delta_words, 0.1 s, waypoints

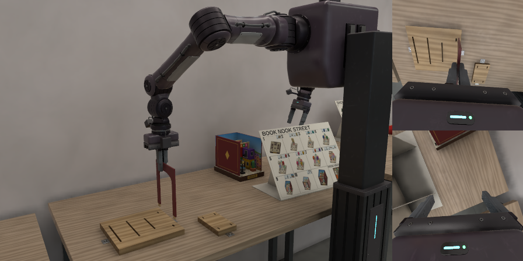R 511 290 1659, -30 95 -6, -21 0 98, 110. L -123 333 1068, 0 100 0, 86 0 51, 4. Base. Camera 532, 0 19 98, 100 2 0

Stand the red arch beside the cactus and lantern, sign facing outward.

R right 1 tipaway 0 L right 14 up 11 away 14 ccw 2 close 4 B500500500
